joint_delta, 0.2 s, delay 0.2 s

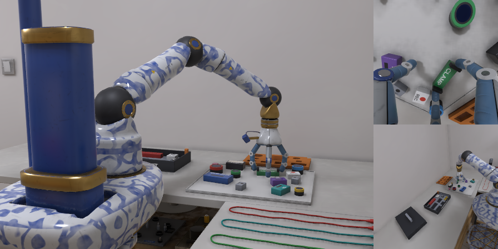R joints 17 58 -36 77 36 57 -68, 501 -348 36, -1 1 -100, 99 14 0, 89, tips 0 -51 147, 46 26 147, -46 26 146. Torso joints 527. Base. Camera -862 -522 401, 93 32 -15, 33 -94 -1

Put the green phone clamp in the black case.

R457448491555486503524496t500500500i498499500m503499500 B500500500
